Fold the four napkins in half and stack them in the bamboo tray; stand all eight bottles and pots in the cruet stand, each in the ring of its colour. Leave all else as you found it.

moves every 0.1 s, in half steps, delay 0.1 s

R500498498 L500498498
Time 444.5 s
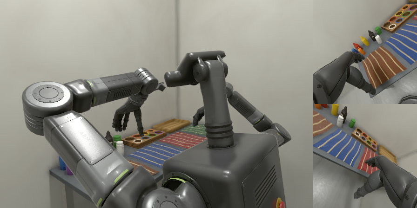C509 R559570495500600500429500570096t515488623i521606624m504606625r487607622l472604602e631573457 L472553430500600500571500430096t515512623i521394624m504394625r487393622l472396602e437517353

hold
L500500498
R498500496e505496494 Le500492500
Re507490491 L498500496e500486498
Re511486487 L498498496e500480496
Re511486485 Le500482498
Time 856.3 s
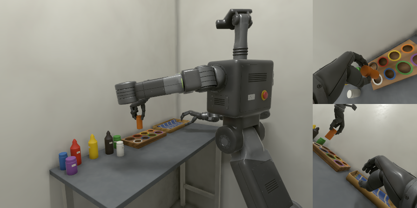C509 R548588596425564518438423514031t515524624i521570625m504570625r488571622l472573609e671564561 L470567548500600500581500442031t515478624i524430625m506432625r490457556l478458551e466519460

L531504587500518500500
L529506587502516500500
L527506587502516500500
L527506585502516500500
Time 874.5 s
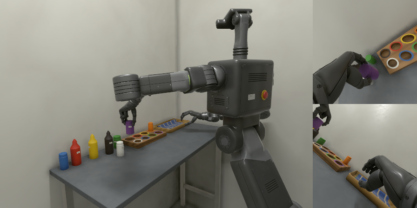C509 R548588595425564518438423514031t515524624i521570625m504570625r488571622l472573609e671564561 L460568520500600499578499437042t515482624i523425625m506426625r490458556l478458551e470512426

L550500575500520500500e482512569
L550500575502518500500
L552500575502518500500
L552502573500518500500
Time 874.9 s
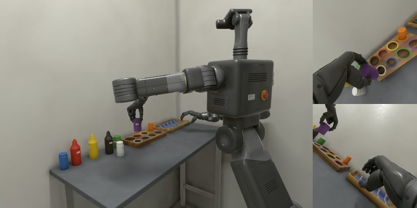C509 R548588596425564518438423514031t515524624i521570625m504570625r488571622l472573609e671564561 L469569535500600499569499428042t515482624i523425625m506426625r490458556l478458551e466515440

L552502573500520500500
L550502573500520500500
L552504575502520500500
L552506573502518500500
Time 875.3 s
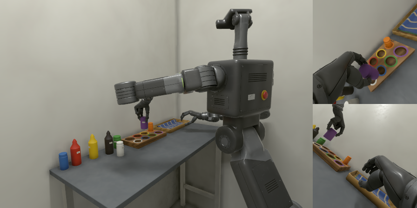C509 R548588596425564518438423514031t515524624i521570625m504570625r488571622l472573609e671564561 L479570551500600499558499419042t515482624i523425625m506426625r490458556l478458551e466519454

L552508573502518500500e509510577
L550508573500518500500
L550508573500520500500
L550512571500520500500
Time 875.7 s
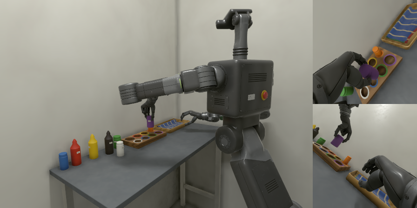C509 R548588596425564518438423514031t515524624i521570625m504570625r488571622l472573609e671564561 L489572565500600499547499412042t515482624i523425625m506426625r490458556l478458551e468521469

L552516573502518500500
L554522575502518500500
L546528566502516500500
L532534545500512500500
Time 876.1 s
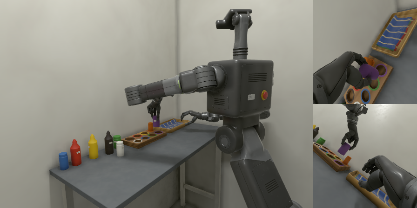C509 R548588596425563518438423514031t515524624i521570625m504570625r488571622l472573609e672564561 L497577578500600499538499407042t515482624i523425625m506426625r490458556l478458551e473525483

L516536521500508500500
L506534505e507514507
L500526496e502506500
L500512496502500500500
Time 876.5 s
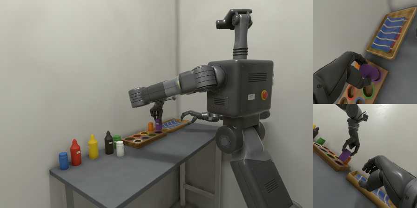C509 R548588596425563518438423514031t515524624i521570625m504570625r488571622l472573609e672564561 L499584581500600499534499406042t514482624i523425625m506426625r490458556l478458551e475528486

hold
hold
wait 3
L499498494
hold
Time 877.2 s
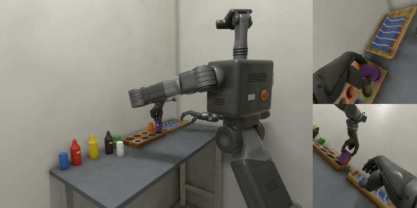C509 R548588596425563518438423514031t515524624i521570625m504570625r488571622l472573609e672564561 L499584581500600499534499406042t514482624i523425625m506426625r490458556l478458551e475528486

hold
hold
L500500498
L498502500
L498504500
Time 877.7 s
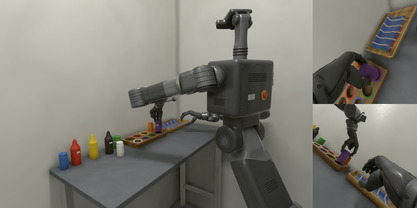C509 R548588596425563518438423514031t515524624i521570625m504570625r488571622l472573609e672564561 L499584580500600499534499406042t514482624i523425625m506426625r490458556l478458551e475528485

L500504500
L500508500
L500510498
L500512498
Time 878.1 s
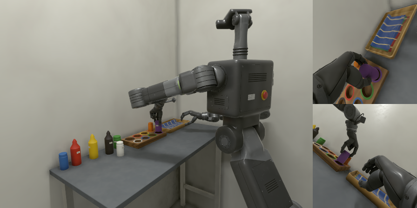C509 R548588596425563518438423514031t515524624i521570625m504570625r488571622l472573609e672564561 L499586581500600499534499406042t514482624i523425625m506426625r490458556l478458551e476529485

L500510498
L500512498
L500512498
L502514498
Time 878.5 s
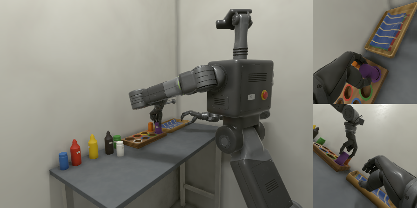C509 R548588596425563518438423514031t515524624i521570625m504570625r488571622l472573609e672564561 L499589581500600499534499406042t514482624i523425625m506426625r490458556l478458551e476530485

L502514498
L502514498
L500512498
L500510498t499490499r500499500
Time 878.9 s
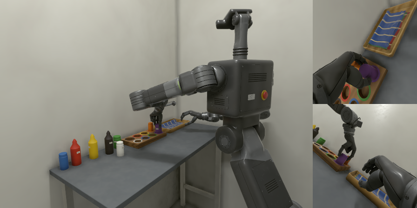C509 R548588596425563518438423514031t515524624i521570625m504570625r488571622l472573609e672564561 L499592581500600499534499406042t514482624i523425625m506426625r490458556l478458551e477532485

L500508498
hold
hold
hold
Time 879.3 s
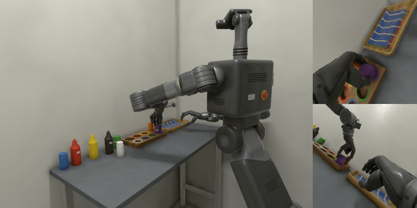C509 R548588596425563518438423514031t515524624i521570625m504570625r488571622l472573609e672564561 L499594581500600499534499406042t513482624i523425625m506426625r490457556l478458551e477533485

Lt502490499
L500500498t502492499i500504500m500504499
Lt500497500i500501500m500501500
Lt499500500i500499500m500499500
Lt499501500i500499500m500498500
Lt500502500i500498500m500498500
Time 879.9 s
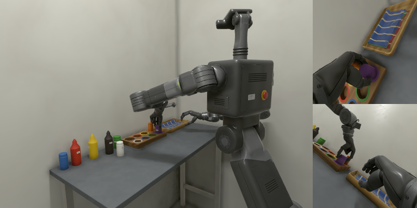C509 R548588596425563518438423514031t515524624i521570625m504570625r488571622l472573609e672564561 L499594581500600499534499406045t513484624i524424625m506424625r490457556l478458551e477533485

Lt500503500i500497500m500497500
Lt500506500i500494500m500494500r500501501l500501501
Lt501505500r500502504l501503503
Lt501503500l500501504
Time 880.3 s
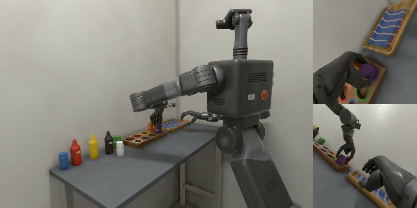C509 R548588596425563518438423514031t515524624i521570625m504570625r488571622l472573609e672564561 L499594581500600499534499406055t513489625i524419625m506419625r490458557l478460552e477533485

Lt502500500r500501507l500501503
Lt501500500l501500505
Lr500500504l501501504
Lr500500502l501500504
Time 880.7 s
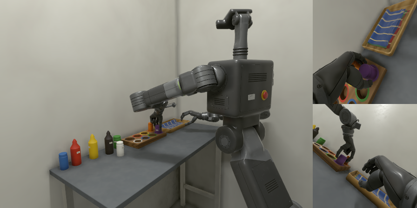C509 R548588596425563518438423514031t515524624i521570625m504570625r488571622l472573609e672564561 L499594581500600499534499406056t515489624i524418625m506418625r490459564l479461557e477533485

Lr500500502l500500502
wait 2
L500482498
L500464498
L498442496500494500500
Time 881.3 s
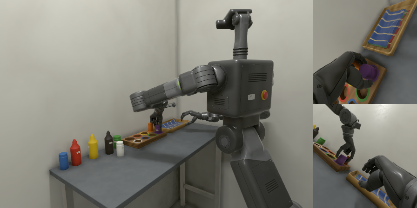C509 R548588596425563518438423514031t515524624i521570625m504570625r488571622l472573609e672564561 L499592581500600499534499406057t515489624i524418625m506418625r490459566l479461559e476532485

L495434492500488500500i500499500m500499500e488468499
L482434478500478500500
L465444463500472500500
L450456448500468500500
